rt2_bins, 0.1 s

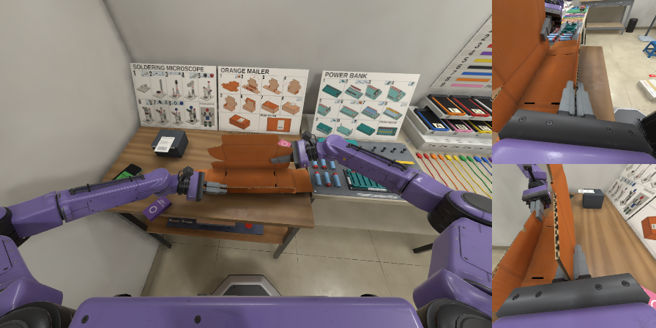R 562 -111 918, 7 92 -37, 98 0 20, 6. L 445 84 884, 8 -93 -35, -98 0 -22, 6. Base. Head 0 52. Camera 126 0 1436, 62 0 -78, 0 -100 0

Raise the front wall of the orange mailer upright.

0 133 128 125 128 142 128 255 129 128 126 129 136 128 255 128 128 128 128 128
